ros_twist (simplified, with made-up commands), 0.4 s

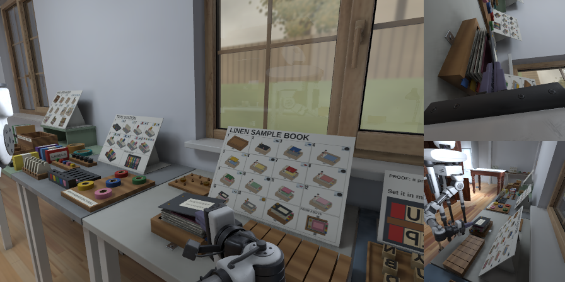R 582 -246 95, 34 93 -11, -2 12 99, 2. Base. Camera 222 -593 392, 74 64 -21, 65 -76 -1

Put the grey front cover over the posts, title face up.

twist: {linear: {x: 0.000, y: 0.003, z: -0.016}, angular: {x: 0.00, y: 0.00, z: 0.00}}
gripper: {position: 0.000}
cmd_vel: {linear: {x: 0.000, y: 0.000}, angular: {z: 0.000}}
